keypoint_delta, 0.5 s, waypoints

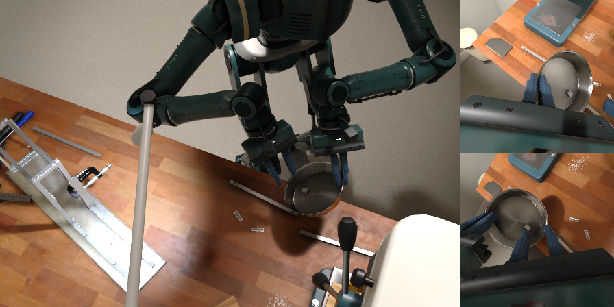R 106 897 468, 40 81 -42, -87 19 -46, 30. L 238 910 463, 18 75 -64, -98 17 -7, 6. Camera 1058, -2 86 51, 100 2 0

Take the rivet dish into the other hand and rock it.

R493502496507506532525497507 L507499498493500500482503496
